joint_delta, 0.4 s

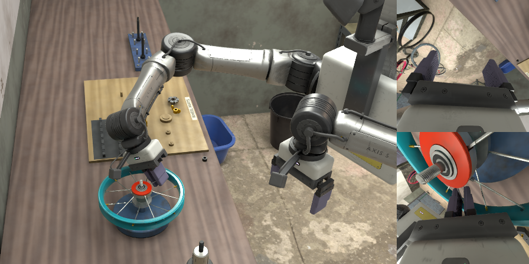R joints 99 46 -105 81 -49 80 6, 561 -243 934, -25 49 -84, 31 -78 -55, 8. L joints 122 32 -98 94 118 -97 62, 499 136 1140, 0 0 -100, 0 -100 0, 94. Torso joints 223. Base. Camera 1156 561 1830, -54 -60 -60, -77 64 5

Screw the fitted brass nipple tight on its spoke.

R646368324609212551872501 L500500500501500501500500 B500500500
